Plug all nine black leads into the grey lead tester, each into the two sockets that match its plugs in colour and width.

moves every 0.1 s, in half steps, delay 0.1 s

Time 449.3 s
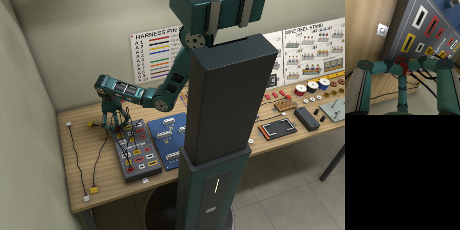C548 R437773470521588458520454414016t500492629i518510637m482510637e491712459

Rt500502500i477487483m523487482
R500500502t500502500i477486482
Rt500502500m524486481
Rt500502500i476486481
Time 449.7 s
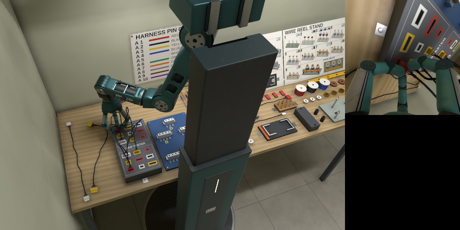C548 R437773470521588458520454414014t500496629i518510638m482510638e491713459

hold
R500506502500498502500i476486481m524486481
R498510502501494506500t500500501i477486482m523486482
R498512502t500499502i478487484m522487484
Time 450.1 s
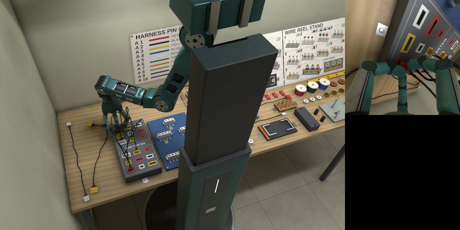C548 R437774471520588458521454414013t500497629i518510639m482510639e491713459

R497510504t500498502i479488485m521488485
R499506506506498503500i480488486m520489486
R499504506511498504500t500492506i492495497m507496497
R497502506517498505500t500492506i491495496m509495496
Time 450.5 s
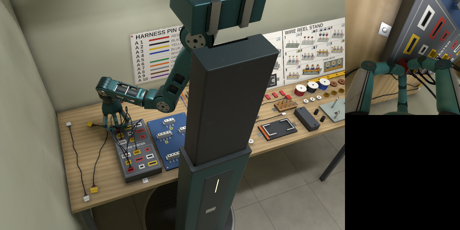C548 R436775471519590461525457413014t500495631i518510639m483510639e492713458

R497502508519498506500i489494495m510494495
R499502504519498506500i488493493m511494494
R500502502517498505500i487492492m512493493
R500502502511500504500i486492491m514492492
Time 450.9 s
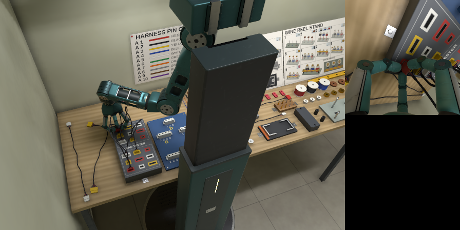C548 R436775472515595474528470409019t500488636i518510640m483510640e495714456

Ri485491491m515491492
Ri484491490m516491491
Ri482490489m517490489
Ri481489488m518490488
